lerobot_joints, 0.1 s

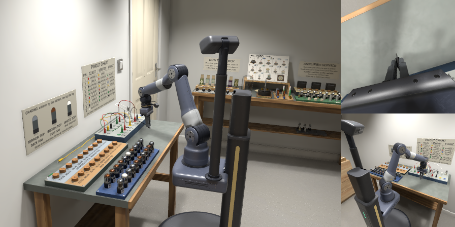R joints 33 33 81 -2 73 -28, 422 -244 67, -13 4 -99, 7 100 3, 10. Torso joints 378. Base. Camera -168 1675 767, 21 -93 -29, -97 -23 3
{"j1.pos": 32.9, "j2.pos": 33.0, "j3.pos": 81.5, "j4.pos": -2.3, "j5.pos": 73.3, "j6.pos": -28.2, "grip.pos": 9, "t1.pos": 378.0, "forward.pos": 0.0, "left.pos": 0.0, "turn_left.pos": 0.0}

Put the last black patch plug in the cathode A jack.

{"j1.pos": 33.4, "j2.pos": 29.8, "j3.pos": 84.3, "j4.pos": 3.1, "j5.pos": 66.0, "j6.pos": -32.7, "grip.pos": 0, "t1.pos": 378.0, "forward.pos": 0.0, "left.pos": 0.0, "turn_left.pos": 0.0}
